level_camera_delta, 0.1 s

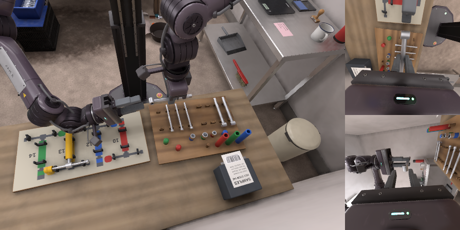R -50 509 315, 95 -22 23, 21 98 5, 34. L 50 506 338, 0 100 0, -23 0 97, 11. Base. Camera 1522, 10 87 48, 99 -11 0

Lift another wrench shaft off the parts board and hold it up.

R500500500 L500500500500500500489 B500500500
